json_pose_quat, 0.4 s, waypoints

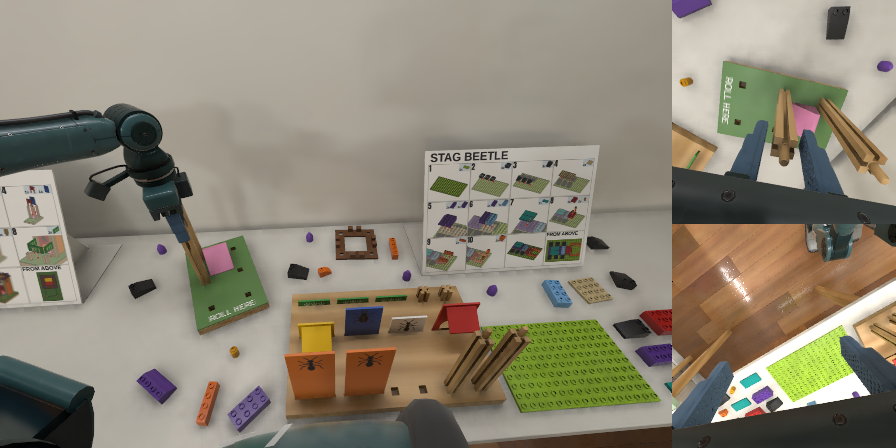R 271 -388 281, 1 1 -100, 0 100 1, 110. L 442 433 190, 1 0 -100, 74 67 0, 33. Base. Camera 110 23 584, 72 20 -66, 27 -96 0
{"right": {"position": [0.271, -0.388, 0.281], "rotation": [0.005, -0.001, 1.000, 0.003], "gripper": 0.110}, "left": {"position": [0.442, 0.433, 0.190], "rotation": [0.003, 0.407, 0.914, 0.001], "gripper": 0.033}, "base": [0.000, 0.000, 0.000]}

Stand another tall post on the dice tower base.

{"right": {"position": [0.271, -0.388, 0.282], "rotation": [0.000, 0.000, 1.000, 0.000]}, "left": {"position": [0.438, 0.404, 0.261]}, "base": [-0.001, 0.000, 0.000]}
